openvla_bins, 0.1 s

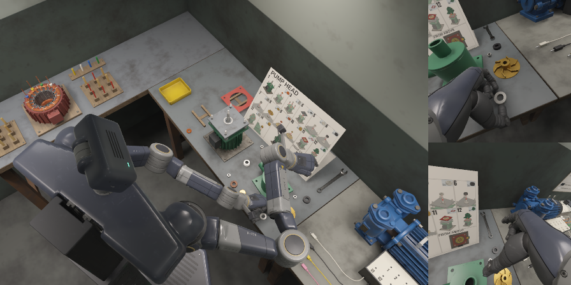R 325 83 1381, 9 26 96, 99 3 -10, 72, tips 15 -12 123, 15 106 124, 6 43 75, -10 40 66, -21 39 59. L 202 306 1512, 24 74 63, -82 51 -28, 22, tips 16 -21 106, 17 -72 108, 6 -44 74, -10 -40 66, -21 -39 60. Base. Camera 1466, -3 -52 -86

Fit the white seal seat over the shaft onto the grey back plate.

128 128 128 128 128 128 189 128 128 128 128 128 128 128 128 128 128 128 128 128 128 128 128 129 130 128 128 128 46 128 128 128 128 129 128 128 128 128 128 128 128 128 128 128 128 128 128
